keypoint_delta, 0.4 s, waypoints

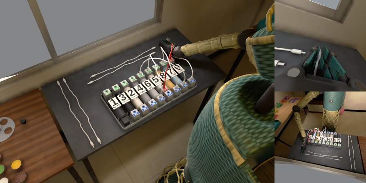R 221 1254 1357, -43 39 81, 89 0 46, 12. Base. Camera 1295, 1 82 58, 100 -2 0

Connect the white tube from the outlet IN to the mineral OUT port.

R490334470530590439506589431 B500500500
